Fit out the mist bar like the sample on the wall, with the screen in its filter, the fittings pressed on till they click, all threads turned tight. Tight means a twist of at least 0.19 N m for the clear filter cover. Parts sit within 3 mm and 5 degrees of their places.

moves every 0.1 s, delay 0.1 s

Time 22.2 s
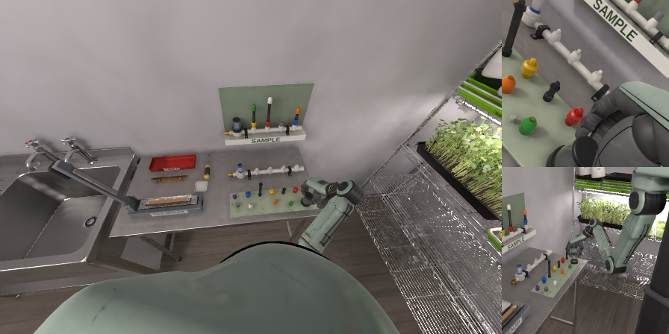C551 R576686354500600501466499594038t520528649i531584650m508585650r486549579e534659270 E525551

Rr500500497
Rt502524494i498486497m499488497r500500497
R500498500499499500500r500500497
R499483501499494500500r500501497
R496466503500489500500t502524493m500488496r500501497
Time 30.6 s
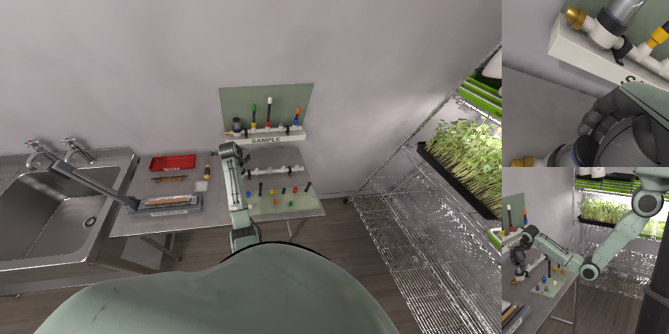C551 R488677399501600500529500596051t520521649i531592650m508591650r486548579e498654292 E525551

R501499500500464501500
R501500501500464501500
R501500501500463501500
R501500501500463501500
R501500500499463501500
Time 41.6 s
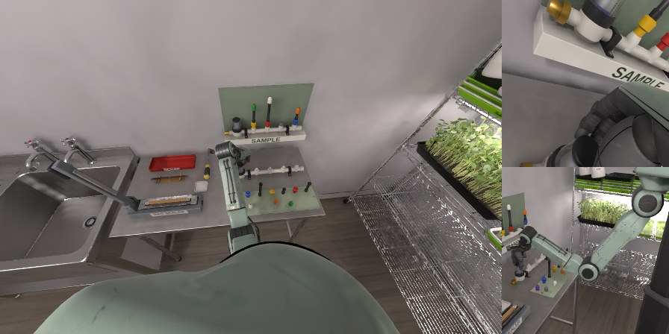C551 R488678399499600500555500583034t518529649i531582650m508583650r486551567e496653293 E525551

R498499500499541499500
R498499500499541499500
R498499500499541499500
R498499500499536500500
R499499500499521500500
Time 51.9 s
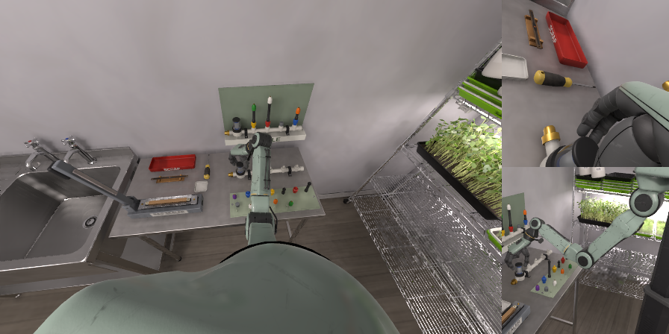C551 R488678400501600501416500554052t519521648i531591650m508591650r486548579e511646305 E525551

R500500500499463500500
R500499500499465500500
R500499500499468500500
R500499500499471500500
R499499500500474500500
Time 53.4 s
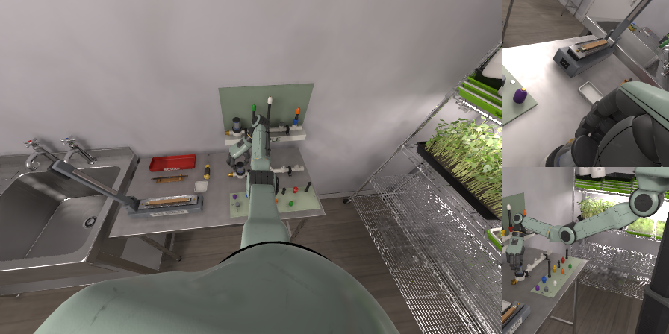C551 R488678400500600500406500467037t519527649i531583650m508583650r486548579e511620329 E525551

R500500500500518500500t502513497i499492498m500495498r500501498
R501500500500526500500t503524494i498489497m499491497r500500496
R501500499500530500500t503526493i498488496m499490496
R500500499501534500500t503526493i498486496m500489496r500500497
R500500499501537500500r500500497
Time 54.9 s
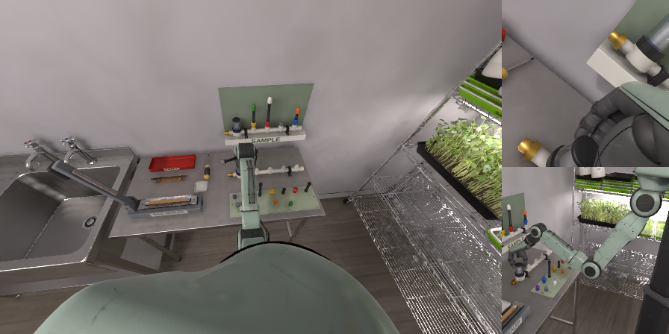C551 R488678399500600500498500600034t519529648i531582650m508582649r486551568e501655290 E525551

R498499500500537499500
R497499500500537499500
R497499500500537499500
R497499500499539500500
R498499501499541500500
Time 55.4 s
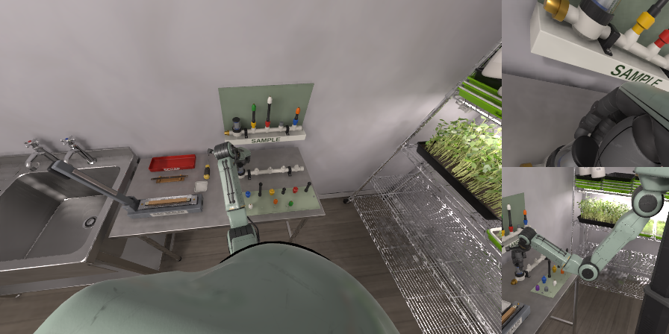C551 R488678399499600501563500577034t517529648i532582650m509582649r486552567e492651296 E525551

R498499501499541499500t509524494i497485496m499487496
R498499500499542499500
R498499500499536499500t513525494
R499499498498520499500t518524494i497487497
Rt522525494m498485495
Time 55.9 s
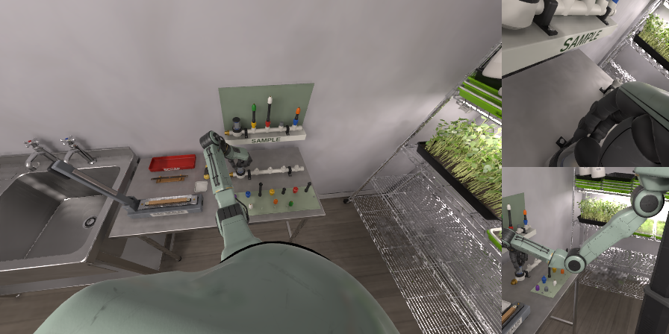C551 R488678400500600502597499523032t508530647i532579650m509584650r486552567e485640308 E525551

hold
Rt522525494i496486496
Rt513515497i497491497m500492497
Rt502502500i499498500m501499500
Rt500499500i500501500m501501500
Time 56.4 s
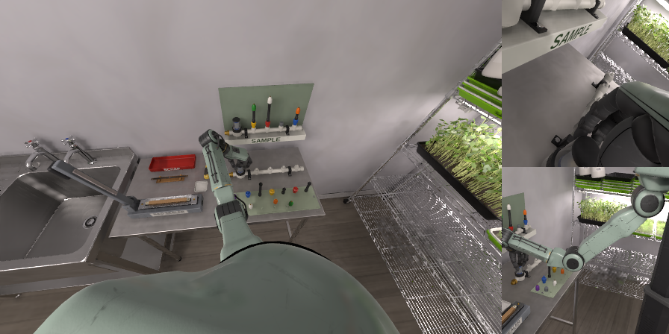C551 R488678400501600501598499519032t510530647i532581650m507582650r486552567e485639310 E525551

Rt500499500m500501500
Rt501499500m500501500
Rt501499500i500500499
Rt500496500i500503500m500503500
Rt504492500i499509499m500507499r500498505
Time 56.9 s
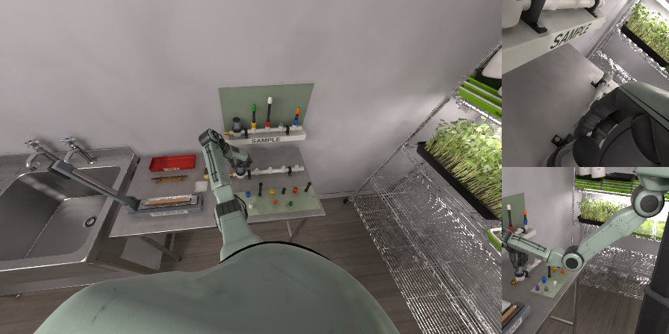C551 R487678400501600500598499517037t510529647i533583650m508585650r486552567e485639310 E525551

Rt506494501i498509500m501508499r500499506
Rt507497501i498505500m500504500r500499506
Rt505500501i499500500m500499500r500499506
Rt503500500r500499506
R501494500500497500500t502500500i500498500r500498505
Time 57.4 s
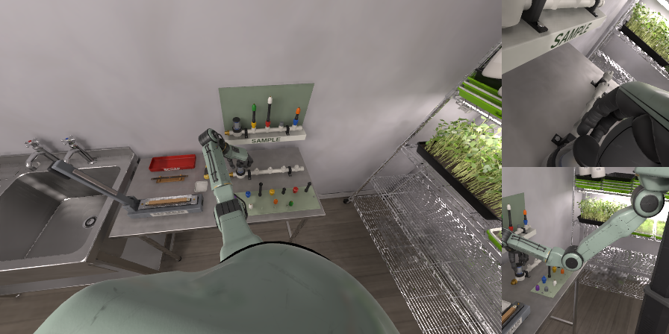C551 R487678400501600500598499517050t518522649i531591650m508591650r486550576e485638310 E525551

R501481499500490500500i500499500
R504470496500485501500
R511464492500482501500
R518465488500482500500
R525473482500482499500
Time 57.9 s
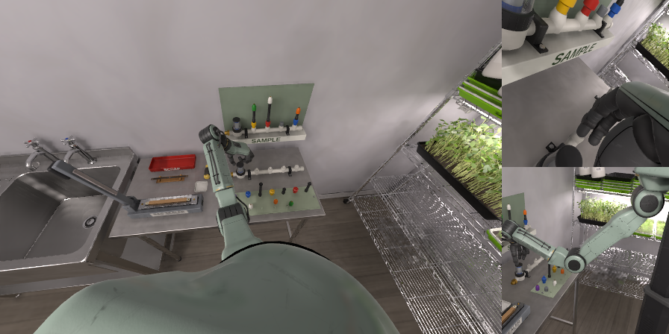C551 R490667398500600500593500537049t519522648i531590650m508591650r486548579e487642307 E525551

R531483478500482500500
R535494475500482500500
R537502474499482500500
R537506474499482500500
R536508475500482500500
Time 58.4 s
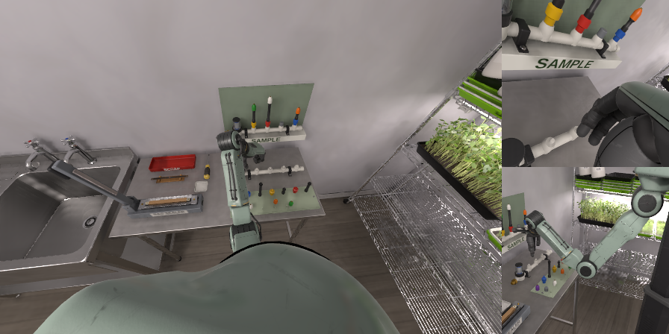C551 R508659385500600500572500569049t519522648i531590650m508590650r486548579e501655291 E525551

R535510475500482499500
R534514475500482499500
R532520477500482500500
R527527481500482500500
R521534486500482500500
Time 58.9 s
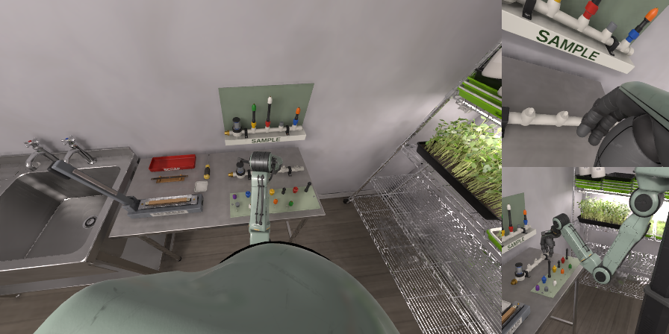C551 R525666373500600500547500588049t519522648i531590650m508590650r486548579e510661276 E525551

R514536490500482500500
R507532494500483500500
R502523498500486500500
R501512500500492500500
hold
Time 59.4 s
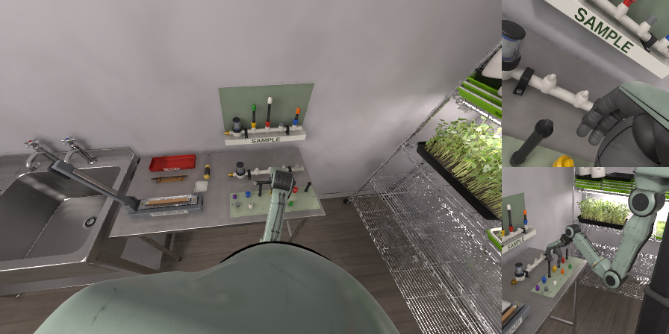C551 R532683368500600500516500599049t519522648i531590650m508590650r486548579e512664263 E525551

hold
hold
R499511499t500502500i500497500m500498500
R499522498t500506500i500494500m500494500
R499525498t500509500i500491500m500491500
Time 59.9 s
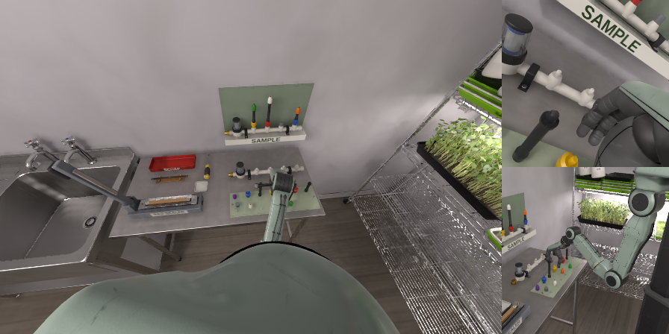C551 R532687367500600500514500599047t519523648i531589650m508589650r486548579e512665262 E525551

R500520500t500511500i500490500m500489500
R500512500t500510500i500489500m500489500
Rt500510500i500495500m500493500
Rt500503500i500495500m500495500
Rt501500499i499498499m500499499
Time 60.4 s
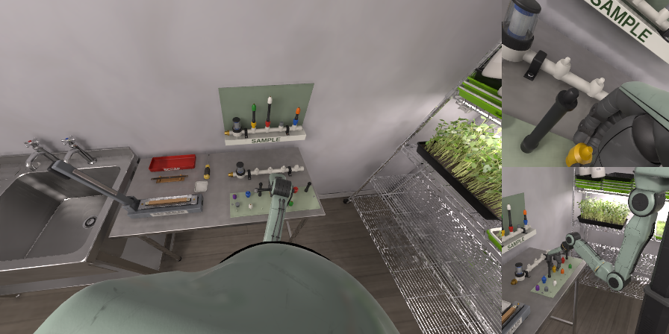C551 R531694367500600500514500599022t519536649i531577650m508576650r486548579e511665258 E525551

Rt501506498i499494498m500496498r500500498
Rt502513496i499493498m500495497r500500496
Rt502515496m500495498
Ri499493498m500494498r500500496
R500497500i499492497r500500497
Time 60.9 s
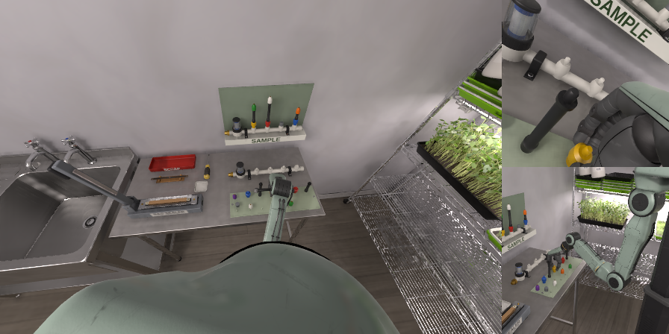C551 R531694367500600500514500599020t519536648i531575650m508574649r486548576e511665258 E525551

R500482501i498492498r500500497
R498466504r500501497
R491462515
R483467528r500501497
R477479539
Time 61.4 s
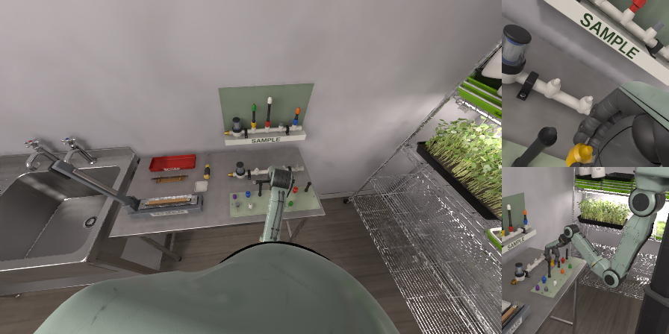C551 R528679374500600500514500599020t519536648i530575650m508574649r486549571e513663270 E525551

R474491544t501514496r500501497
R473498546
R474499545
R478499539r500502499
R482499531
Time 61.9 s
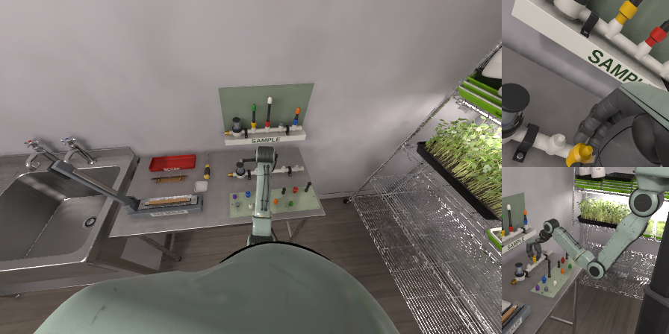C551 R515676395500600499514501599020t519536648i530575650m508574649r486550568e511657286 E525551

R490500517
hold
hold
hold
hold
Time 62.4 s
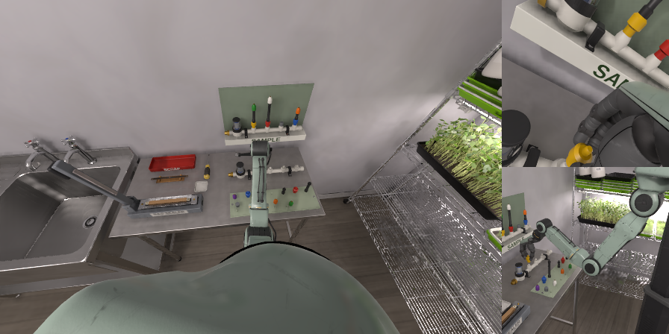C551 R512676402500600500514500599020t519536648i530575650m508574649r486552567e509654293 E525551

hold
R499505500t502523493i499487496m499490496r500499501
R499509500t503534487i498481493m499485493
R500510500t504535486m499484493
R500509501t504535486i496481493m499483493
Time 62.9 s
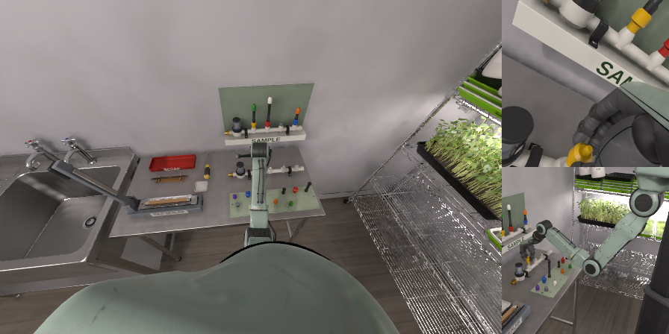C551 R511679402500600500514500599018t519537648i532574650m508574649r486551568e509654292 E525551

R500510500i496481493
R501510499
R501512499
R500516499
R500518499
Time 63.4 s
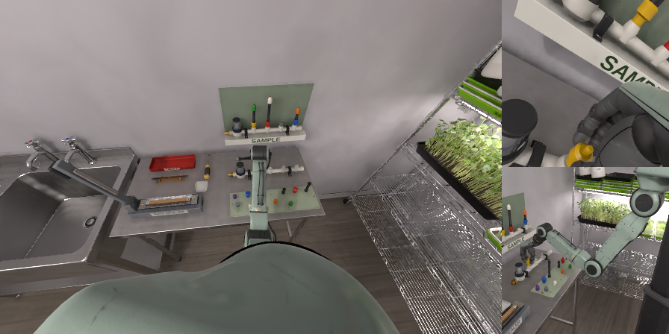C551 R512683403500600501514499599017t519538648i532574650m507573649r486551568e509655291 E525551

R500518500
R500517500
hold
hold
R500510500
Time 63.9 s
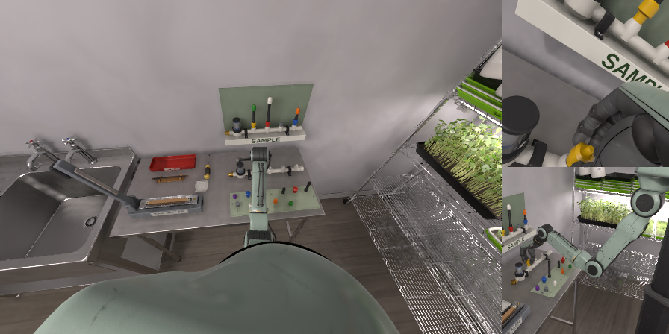C551 R512683403500600502514498599017t518537648i532573650m507573649r486551568e509655291 E525551

R500503500
R500500500
R500498500
R500497499
hold
hold
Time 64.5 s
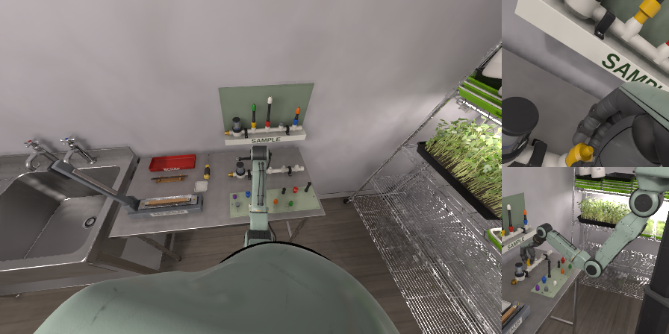C551 R512683401500600500514500599017t518537648i532574650m507573650r486551568e509655290 E525551

Rt504527490i497486495m500487494
Rt501509498i499495499m500495499
Rt500499500i500501500m500501500
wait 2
Rt500500499i500500499m500500499
R500500500t500498500i500502500m500502500
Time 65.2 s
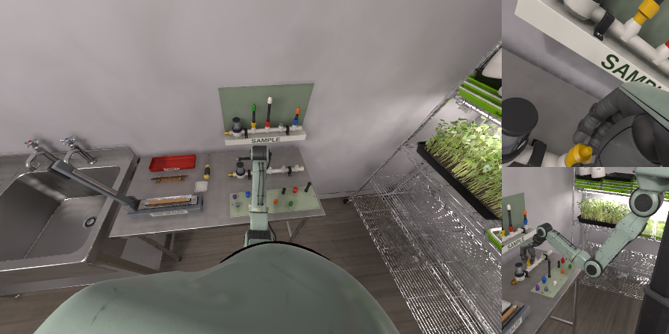C551 R512682402500600500514500599022t518535648i532576650m507576650r486551568e509655290 E525551

Rt500494500i499507500m500507500r500499503
Rt501489501i499511500m501511500r500499506
Rt501491501r500499506
Rt501495500r500499507
Rt500499500i500501500r500499506
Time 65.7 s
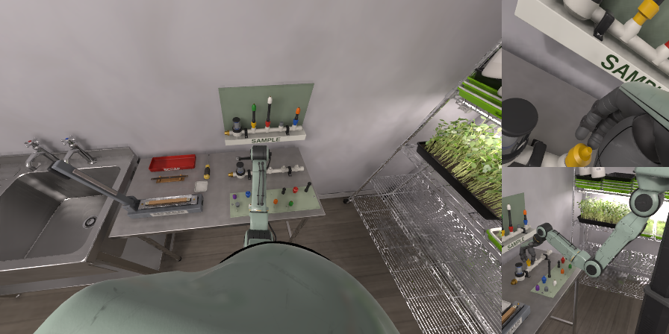C551 R512682402500600500514500599041t519526649i531586650m508586650r486550573e509655291 E525551

R501498499
R504485497r500499502
R509473495
R522476488
R534487480
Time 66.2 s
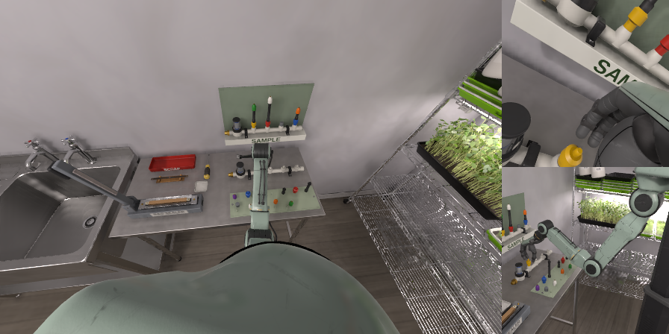C551 R515675400500600501514500599044t519525649i531587650m508587650r487548579e511655291 E525551

R540499476
R542507476
R542511476
R541511476
R541511476
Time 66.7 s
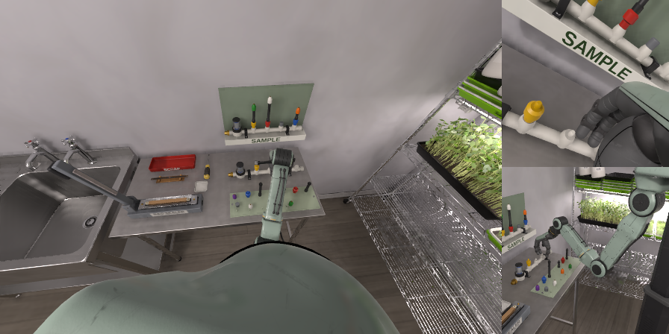C551 R536676387500600500514500599044t519525649i531587650m508587650r487548579e518659281 E525551

R542511476
R542511476
R540510477
R534509480
R526508485
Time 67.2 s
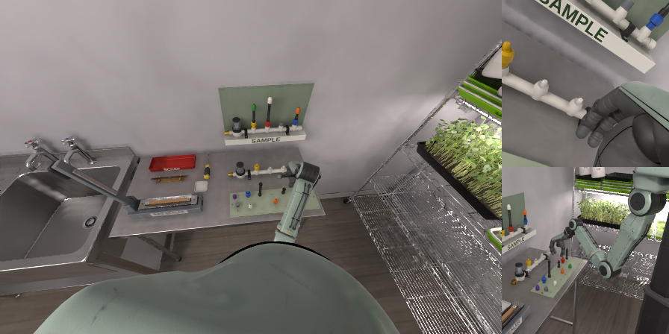C551 R557681375500600501514500599044t519525649i531587650m508587650r487548579e523660274 E525551

R515504492
hold
hold
hold
hold
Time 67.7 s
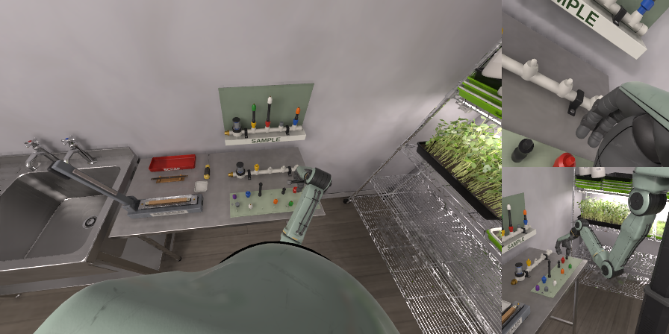C551 R564684371500600500514500599044t519525649i531587650m508587650r487548579e524661272 E525551

R499511500t500502500i500498500m500498500
R499522500t500506500i500495500m500495500
R499525500t500509500i500492500m500492500
R500520500t500511500i500490500m500490500
R500512499t500511500i500489500m500489500
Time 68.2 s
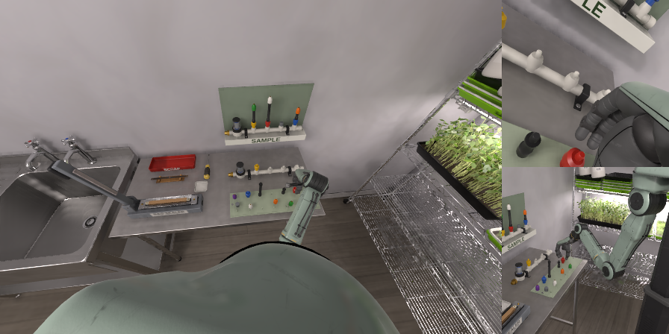C551 R564692371500600500514500599031t519531649i531581650m508581650r487548579e523662270 E525551

Rt500503499i499498499m500498499
Rt501507498i499498499m500498499r500501498
Rt502513496i499495498m500496497r500500496
hold
Rt501513496i499492498m500493498r500500497
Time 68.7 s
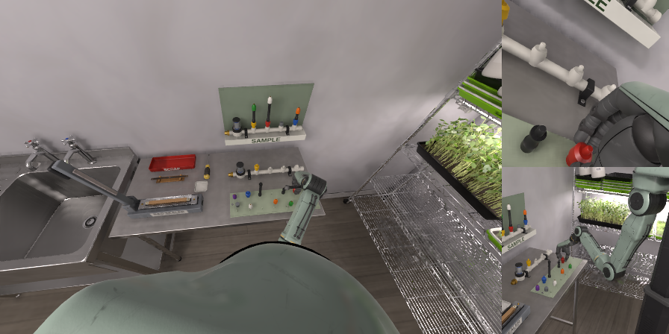C551 R564694371500600500514500599020t520537648i531577650m508576649r487549576e522662269 E525551

R500497501r500500497
R498485502r500500497
R494473506r500501497
R484473516r500501497
R474480527
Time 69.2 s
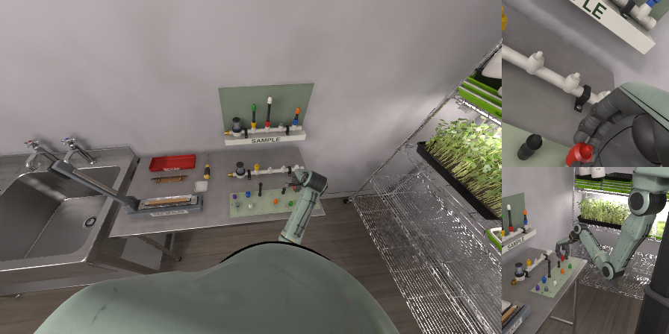C551 R563688372500600500514500599020t520537648i531576650m508575650r487549572e523661272 E525551

R468485533r500501497
R467487533
R467486533
R468486533r500502498
R468486532
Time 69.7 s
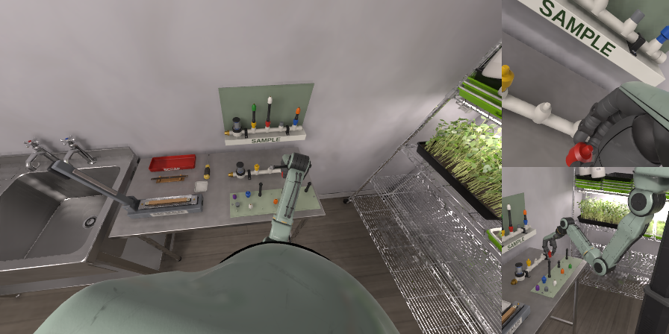C551 R546679388500600500514500599020t520537648i531576650m508575650r486550569e521657284 E525551

R469488531
R475497525
R483506517
R492506507
R498502501
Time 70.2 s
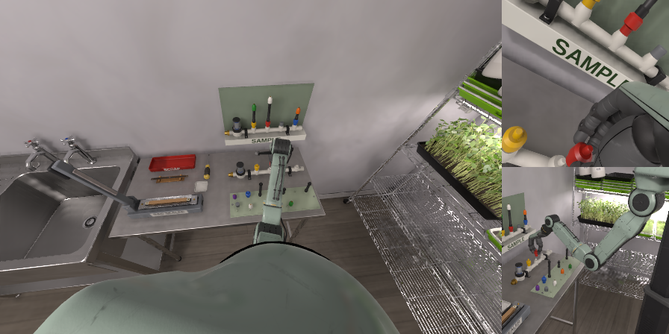C551 R532676404500600499514501599020t520537648i531576650m508575650r486552567e517652295 E525551

hold
hold
hold
R501505500t501517495i498490497m499492496r500499501
R501510500t503528490i498485495m499487494
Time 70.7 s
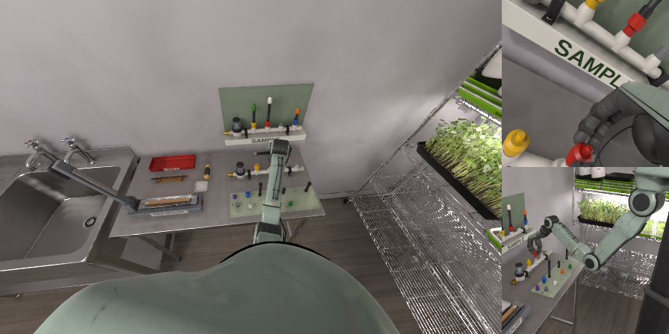C551 R531676404500600500514500599020t520537648i531576650m508575650r486552567e517652295 E525551

R500511500t504534487i497482494m499484493
R500509500t504534486i497482494
R500509499t504534486i497481494m499484493
R500510499i497481493
R500513499
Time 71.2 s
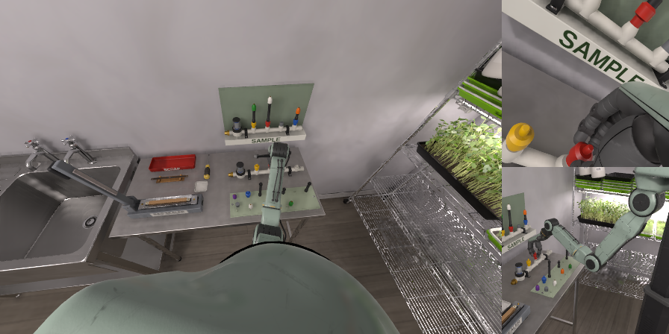C551 R532681404500600500514500599017t520539648i531576650m507575649r486551568e517653294 E525551

R501517499
R501519500
R501521500
hold
hold
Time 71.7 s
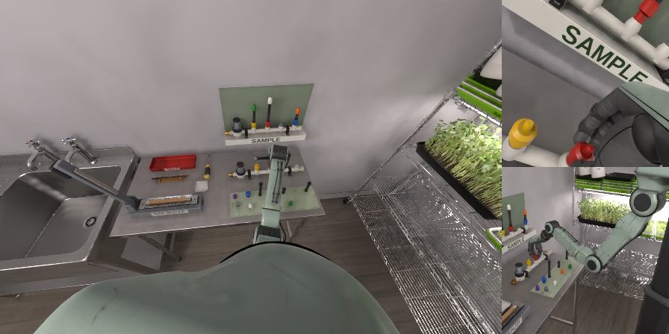C551 R532684405500600502514498599017t519538648i531575649m507573648r486551568e517654294 E525551

R501510500
R501504500
R501500500
R501498500
R501498500
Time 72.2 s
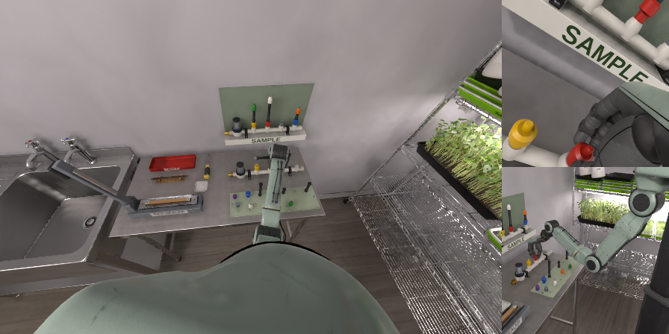C551 R532683403500600500514500599017t519538648i531575649m507574649r486551568e517653293 E525551

hold
R501498500
hold
Rt503527490i498487496m500488495
Rt501509498i499495499m500496499
Rt500499500i500501500m500501500
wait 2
Rt500500499i500501500m500501500
Rt500498500i500502500m500503500
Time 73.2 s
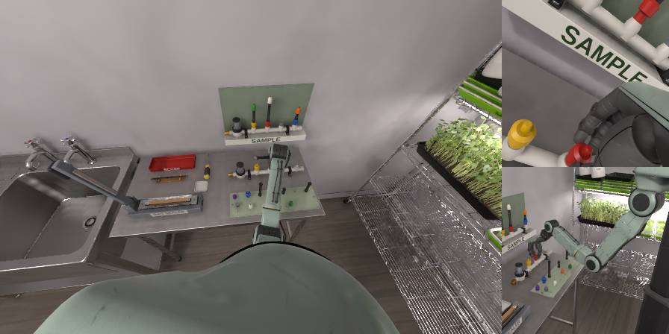C551 R532683403500600500514500599022t520535648i531578650m507575649r486551568e517653293 E525551

Rt500493500i499507500m500507500r500499503
Rt500492500i499507499m501506500r500499506
Rt500495500i500504500m501505500r500499506
R499497499500501500500r500499507
R499484499500504500500i500499501m501501501r500499506
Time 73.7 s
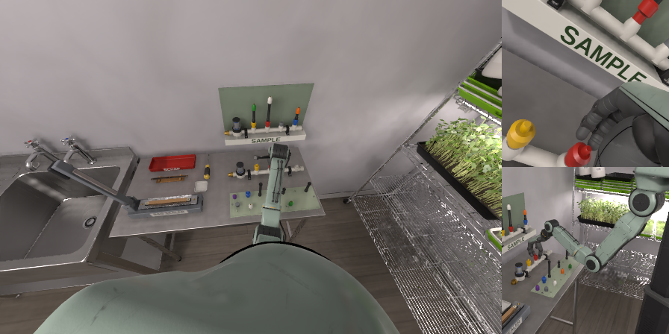C551 R532682403500600500514500599037t519528648i531585650m507583649r487550574e517653293 E525551

R498469498500507500500i500499500
R491460494500508500500r500499502
R483461488500509500500
R472477480499509500500t500500501
R463495474499509500500
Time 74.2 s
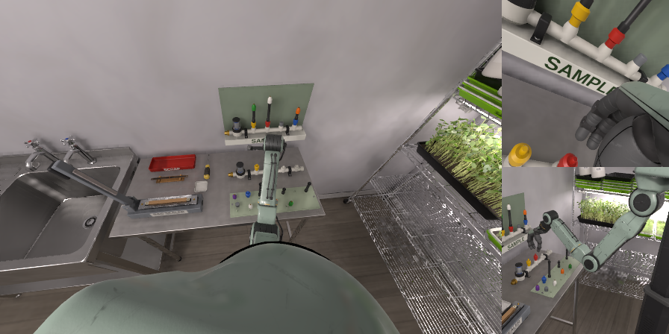C551 R524665398500600501530499595036t519528648i531583650m508584650r487548579e512653295 E525551

R460508471499509500500
R462515470499509500500
R465519469499509500500
R467520467499508500500
R469520464499508500500
